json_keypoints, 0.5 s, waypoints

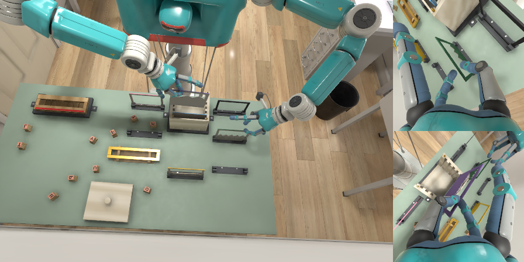R 363 30 244, -1 57 -82, 100 2 -1, 0, tips 0 -5 122, 76 0 121, 0 5 122, -76 0 121. L 422 285 130, 1 -59 -80, -100 -1 0, 13, tips 0 13 123, 94 0 110, 0 -13 123, -94 0 110. Base. Camera 804 46 957, -39 6 -92, -5 100 8
{"right": {"points": [364.7, -38.6, 342.0, 352.9, 30.1, 243.8, 372.9, 30.4, 243.7], "thumb": [0.0, -4.8, 122.1], "index": [75.5, 0.0, 121.5], "middle": [0.0, 4.7, 122.4], "ring": [-75.5, 0.0, 121.5]}, "left": {"points": [421.0, 356.4, 226.0, 405.3, 285.0, 129.5, 437.9, 285.2, 129.5], "thumb": [0.0, 13.0, 122.9], "index": [94.3, 0.0, 110.3], "middle": [0.0, -13.0, 123.2], "ring": [-94.3, 0.0, 110.3]}, "base": [0.0, 0.0, 0.000]}

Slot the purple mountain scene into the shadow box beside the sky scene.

{"right": {"points": [363.3, -36.7, 330.8, 351.5, 32.3, 232.8, 371.5, 32.6, 232.7], "thumb": [0.0, 15.2, 106.9], "index": [75.1, 0.0, 121.7], "middle": [0.0, -23.4, 99.3], "ring": [-75.2, 0.0, 121.6]}, "left": {"points": [421.0, 355.9, 226.4, 405.4, 284.5, 129.9, 437.8, 284.7, 129.9], "thumb": [0.0, 13.1, 122.9], "index": [96.8, 0.0, 107.9], "middle": [0.0, -12.9, 123.2], "ring": [-96.8, 0.0, 107.9]}, "base": [0.2, 0.0, 0.000]}
